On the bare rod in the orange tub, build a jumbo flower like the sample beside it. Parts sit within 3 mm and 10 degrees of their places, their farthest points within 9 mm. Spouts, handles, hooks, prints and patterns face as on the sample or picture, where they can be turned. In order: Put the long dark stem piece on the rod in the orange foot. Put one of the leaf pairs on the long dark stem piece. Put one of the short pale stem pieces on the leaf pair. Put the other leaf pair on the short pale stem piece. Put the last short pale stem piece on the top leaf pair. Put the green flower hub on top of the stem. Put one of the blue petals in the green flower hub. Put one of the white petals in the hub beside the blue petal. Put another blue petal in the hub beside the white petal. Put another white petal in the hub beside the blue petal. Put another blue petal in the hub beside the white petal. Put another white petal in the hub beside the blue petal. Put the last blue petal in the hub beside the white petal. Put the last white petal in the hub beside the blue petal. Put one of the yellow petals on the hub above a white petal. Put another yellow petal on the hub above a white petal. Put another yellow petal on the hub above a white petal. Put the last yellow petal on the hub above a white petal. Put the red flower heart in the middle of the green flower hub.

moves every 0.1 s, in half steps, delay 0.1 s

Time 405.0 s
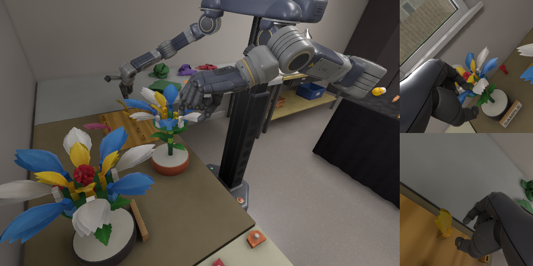C535 R395634521504600502446501584014t515526625i515568625m507544574r490540566l479539560e455566558 L497555350466594496593535511019t515477625i515429626m507456575r490460566l479461559e609534382

hold
R500524498
R497546495t500505500i500496500
R493552495502500502500t500506500i500495500
R490544496t500506500i500495500
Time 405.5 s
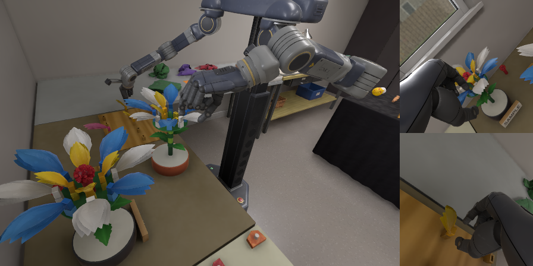C535 R395639520504600502446501584013t515527625i515567625m507544574r490540566l479539560e455567556 L497555350466594496593535511019t515477625i515429626m507456575r490460566l479461559e609534382

R496526497t500505500i500495500
Rt500505500i500495500
Rt500503500i500494500
Rt501504499i501496499
Rt501508497i501492497m500500498r500501498l500500498
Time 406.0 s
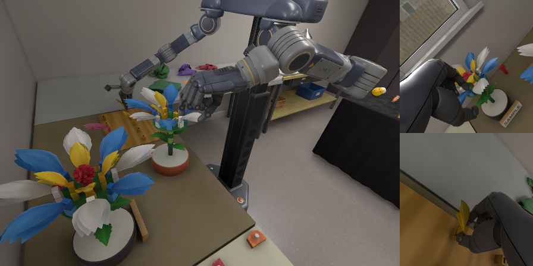C535 R394645519503600503446499584004t515533625i515561626m507544574r490540566l479539560e455569553 L497555350466594496593535511019t515477625i515429626m507456575r490460566l479461559e609534382

Rt501513495i502489495m500500497r500500497
R502496500t501511496i502490496m500500497r500500497l501500497
R502478502t500509497i501492497m500500497r500500497e493488507
R502458502m500500497r500500497l501501497
R504448499498496500500t501507498i501493498m500500497r500500497
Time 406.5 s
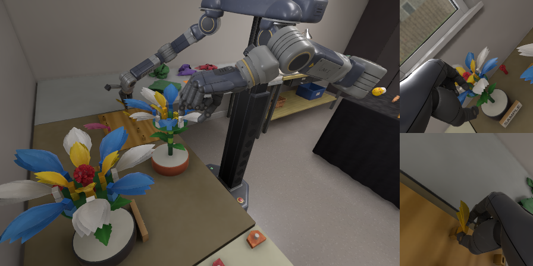C535 R394644519503600503446499584002t515535624i516560625m507544571r490540563l479539557e455568553 L497555350466594496593535511019t515477625i515429626m507456575r490460566l479461559e609534382

R509446491498488500500m500500497r500500497l500500498
R525436472500478500500i501494498m500500497r500500497l500500498
R540428454500470502500m500500497l500500498e491478519
R548426443500468502500m500500497r499501498l500501498e488474514
R552426439500466500500e487476504
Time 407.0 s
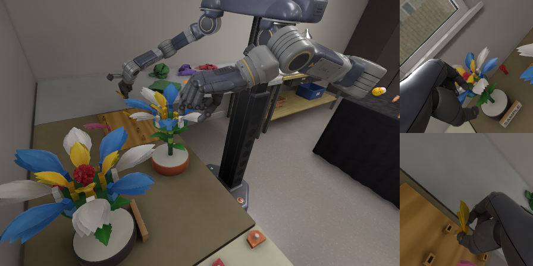C535 R399627513501600502434499575002t515535624i516560625m507544566r491540559l479540553e454564560 L497555350466594496593535511019t515477625i515429626m507456575r490460566l479461559e609534382

R555426436498466500500e485478496
R555428436498466500500t501506498r500502499l500501500e481478489
R555430436498466502500e479476480
R555430436500466502500
R555430436498466500500i501494499
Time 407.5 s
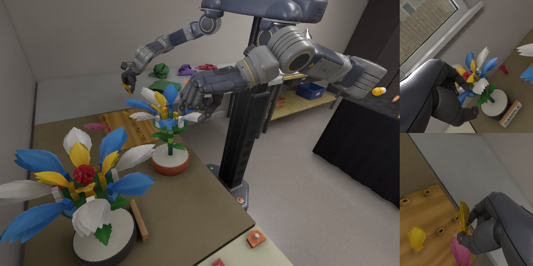C535 R413607495499600501413499550002t515535624i516560625m507544564r490542557l478541552e449557559 L497555350466594496593535511019t515477625i515429626m507456575r490460566l479461559e609534382

R555430436498466500500
R557430436498466500500e475470455
R555430436498466500500e469448453
R553430435498466500500e466422448
R555430436498466500500e468402446
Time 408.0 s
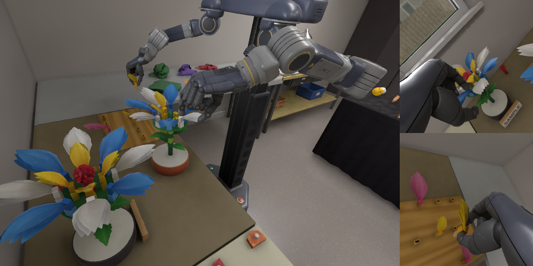C535 R428588476498600500402498519002t515535624i516560626m507544564r490542557l478541552e442548548 L497555350466594496593535511019t515477625i515429626m507456575r490460566l479461559e609534382

R557430436498466500500e476392446
R557432434496466499500e486404447
R559438432496464499500e497420445 Le496502497
R560444430498464500500e503436440
R560448426498464500500e508456434
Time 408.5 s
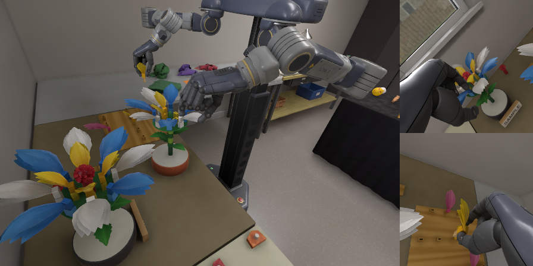C535 R443569457498600498401498486002t515535624i516560626m507544564r490542557l478541552e436522533 L497556350466594496593535511019t515477625i515429626m507456575r490460566l479461559e609535382

R564456425496464499500e510474437
R567466423496464499500e512486435
R565476423498466500500e517488432
R555486434498472500500
R545494446498478500500
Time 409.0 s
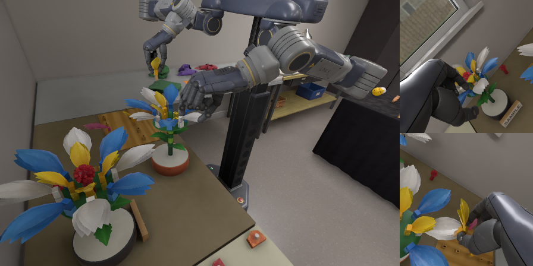C535 R461559435499600496411498454002t515535624i516560626m507544564r490542557l478541552e440514514 L497555350466594496593535511019t515477625i515429626m507456575r490460566l479461559e609534382

R544500450496478497500
R547508447496476497500
R552526439498472500500
R557546436498470500500
R547568447498476500500
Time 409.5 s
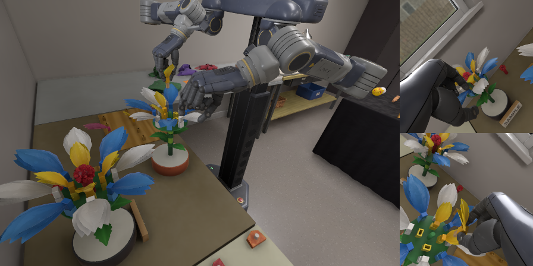C535 R474561418501600495425498434002t515535624i516560626m507544564r490542557l478541552e444517500 L497555350466594496593535511019t515477625i515429626m507456575r490460566l479461559e609534382

R532584465498482500500
R515582484496488499500e505542493
R504564499496494499500
R499534506
R499510506500500500500
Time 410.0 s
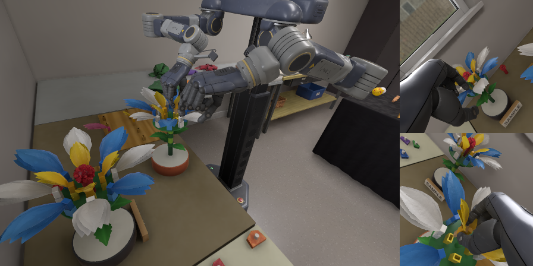C535 R482580409503600494436497423002t515535624i516560626m507544564r490542557l478541552e447528494 L497556350466594496593535511019t515477625i515429626m507456575r490460566l479461559e609534382

hold
R502498502
R502500502
R501506504499504504500
R501512504500506510500
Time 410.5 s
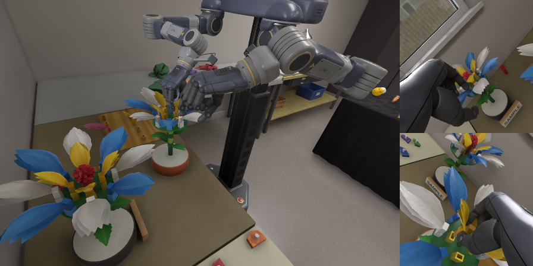C535 R482582409503600495436497423002t515535624i516560626m507544564r490542557l478541552e447529495 L497555350466594496593535511019t515477625i515429626m507456575r490460566l479461559e609534382

R502514502
R504516503501502504500
R506516503503500507500
R508516501505500509500
R506510501
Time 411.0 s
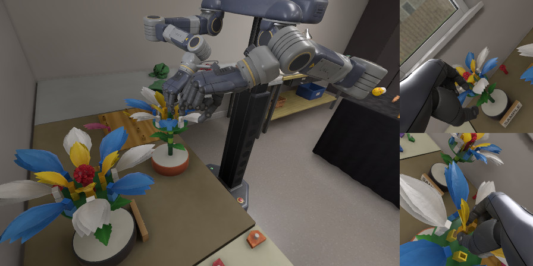C535 R482586409496600496434494425002t515535624i516560626m507544564r490542557l478541552e450531491 L497555350466594496593535511019t515477625i515429626m507456575r490460566l479461559e609534382

R502504502t501505499i501493497
hold
hold
R501508506t501508498i501493498m500500501
R501516506500498502500t501513496i501489496
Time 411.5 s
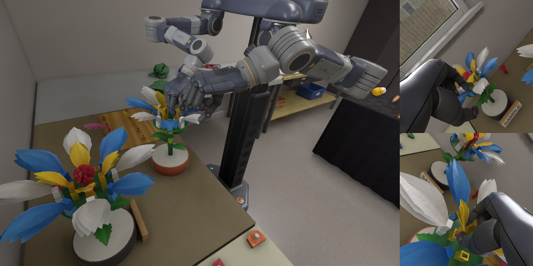C535 R482588409494600497434494425002t516534624i516559625m507544564r490542557l478541552e451531490 L497555350466594496593535511019t515477625i515429626m507456575r490460566l479461559e609534382

R501520506i502488496m500501500
R499518506500498500500m500501499l500500499
R499512504498498500500r500501499
Ri502487496m500500499
R499502504e503494496
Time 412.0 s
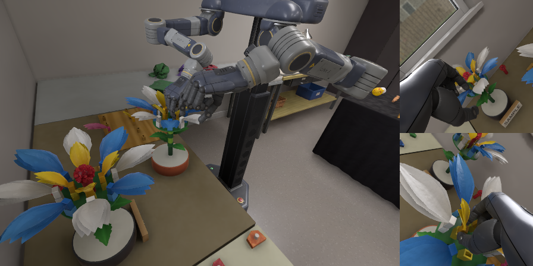C535 R483591409493600497436493424001t516536624i516559625m507545564r490543557l478542551e451533490 L497555350466594496593535511019t515477625i515429626m507456575r490460566l479461559e609534382

R498498502t501508498i501490497
R498500500500498500500t500503499i500497499
R500500502t500499500i500501500
R499500504500500500500t500498500i500503500
Rt500498500i500503500
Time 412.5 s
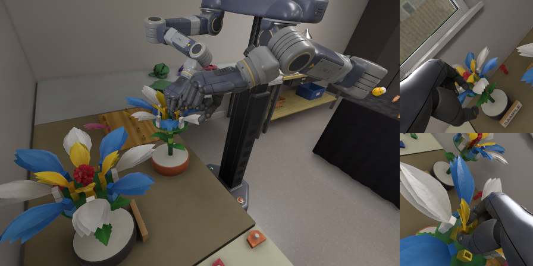C535 R482591409493600496436493423003t516534624i516560625m507545563r490543556l478541551e451532490 L497556350466594496593535511019t515477625i515429626m507456575r490460566l479461559e608534382

hold
hold
Ri500499500
R499494504
R495478507
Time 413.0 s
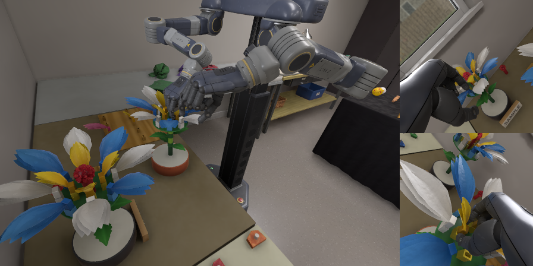C535 R482591409493600497436493423006t516532624i516562625m507545563r490543556l478541551e450532490 L497555350466594496593535511019t515477625i515429626m507456575r490460566l479461559e609534382

R490462511
R493470509
Rt500499500i500501500m500500502r500499501l500499501
Rt500498500m500500504r500498504
Rt499497500i499502500m500499504r500499504l501498505
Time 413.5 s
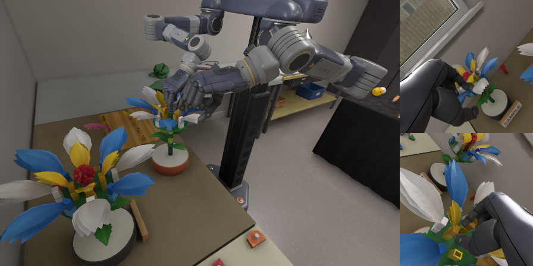C535 R481585410493600497436493423006t516532624i516562625m507545563r490543556l478541551e449530492 L497555350466594496593535511019t515477625i515429626m507456575r490460566l479461559e609534382

R501498504m499499507r500497505l501499504
R499492504i499501500m499500504r500499506
R499482504t500497500i500504500m499501504l500501503
R499470504i500503500m500500502e500480498
R499458506m500500502r500500502l500500502e495472503
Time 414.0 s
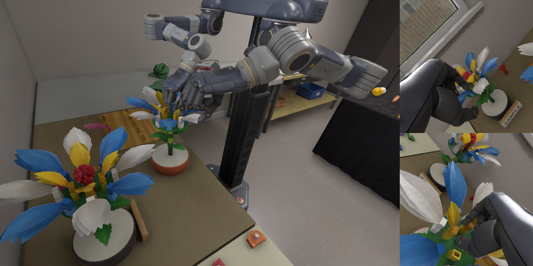C535 R481584410493600497436493423011t515529624i515565625m506544571r490540564l478540556e449529492 L497555350466594496593535511019t515477625i515429626m507456575r490460566l479461559e609534382

R499434506m500500502l500500501e498466502
R497414506500502500500t500499500m500500502e500458502
R490414515500508500500l500500501
R479430529502516498500m500499501
R465448545502524498500
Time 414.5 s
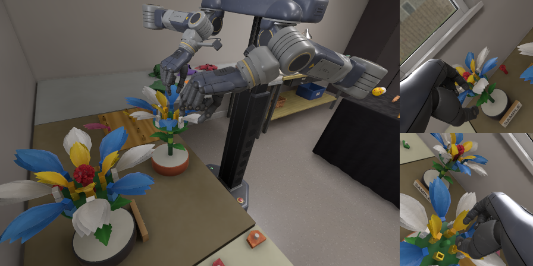C535 R479566412493600497434493425014t515527624i515567625m506544574r490540566l478540558e448519493 L497556350466594496593535511019t515477625i515429626m507456575r490460566l479461559e609534382

R457468556500530500500l501499501e485478530
R459484552500530500500
R465494545502526500500
R465502545502526498500
R462508549500530498500
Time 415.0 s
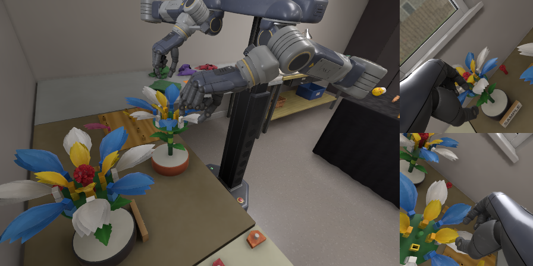C535 R469558424493600499418494444014t515526624i515567625m506543574r490540566l479539560e445515500 L497555350466594496593535511019t515477625i515429626m507456575r490460566l479461559e609534382

R457516554500534500500e487496530
R455522556502536500500e488474535
R455528556502536498500e492462535
R457532556500536498500e495470532
R459536554500536500500e496478528
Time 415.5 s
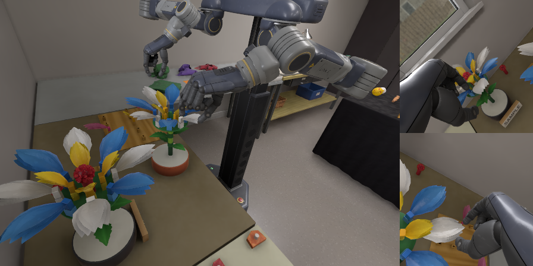C535 R457563438495600502404496472014t515526624i515567625m506543574r490540566l479539560e441511510 L497555350466594496593535511019t515477625i515429626m507456575r490460566l479461559e609534382

R459540552500536500500e494492523
R460542550500536498500e493510521
R460546550500536498500e490518523
R460548550500538498500e495506517
R460550550500538500500e496504515
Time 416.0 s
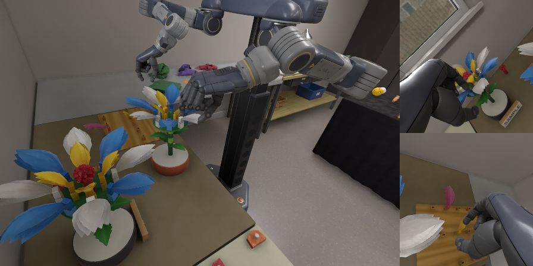C535 R446575452497600503400497507014t515526624i515567625m506543574r490540566l479539560e439510517 L497555350466594496593535511019t515477625i515429626m507456575r490460566l479461559e609534382

R462550551500536500500e493518517
R462550551500536498500e493528519
R460552550500536498500
R460552550500536500500
R460552548500536500500
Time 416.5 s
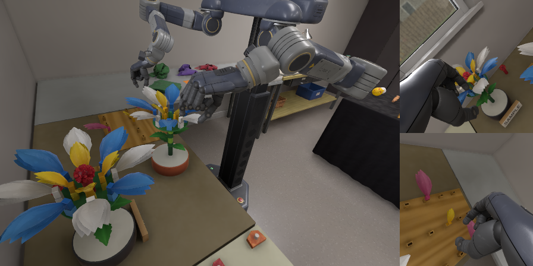C535 R435589465500600504409498541014t515526624i515567625m506543574r490540566l479539560e438515523 L497556350466594496593535511019t515477625i515429626m507456575r490460566l479461559e609535382

R462556549500536498500e495536521
R462562551498536500500e497534518
R462568549498536500500
R462576549500536500500
R465582545500534500500
